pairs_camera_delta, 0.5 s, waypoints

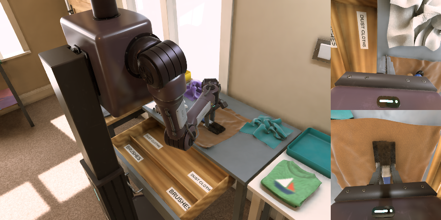R 223 58 1203, 10 80 59, -74 46 -50, 30. L 25 49 1266, 18 75 63, 77 -51 38, 2. Base. Camera 1613, -10 -80 -59

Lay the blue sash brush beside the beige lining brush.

R: position x=+0 y=+0 z=+0 rotation rx=+0.1 ry=+0.0 rz=+0.0 grip=+8 | L: position x=+0 y=+0 z=+0 rotation rx=+0.0 ry=+0.0 rz=+0.1 grip=+1 | base forward=+0 left=+0 turn_left=+0.0
